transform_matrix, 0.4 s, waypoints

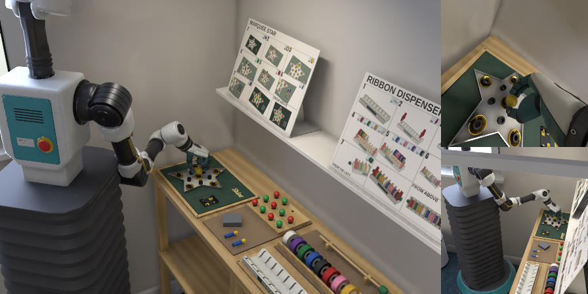R 532 -294 55, 0 0 -100, 61 -79 0, 29, tips 15 26 124, 24 70 125, 6 69 126, -10 41 57, -22 40 52. Base. Camera -1188 -743 1160, 85 18 -49, 21 -98 1
matrix: 0.791 0.612 -0.003 0.532 0.612 -0.791 -0.004 -0.294 -0.005 0.001 -1.000 0.055; gripper: 0.029; thumb: 0.015 0.026 0.124; index: 0.024 0.070 0.125; middle: 0.006 0.069 0.126; ring: -0.010 0.041 0.057; little: -0.022 0.040 0.052
base: 0.000 0.000 0.000

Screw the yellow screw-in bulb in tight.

matrix: 0.266 0.964 -0.004 0.532 0.964 -0.266 -0.006 -0.296 -0.007 -0.002 -1.000 0.054; gripper: 0.037; thumb: 0.015 0.021 0.124; index: 0.024 0.073 0.125; middle: 0.006 0.073 0.125; ring: -0.010 0.040 0.063; little: -0.021 0.039 0.058
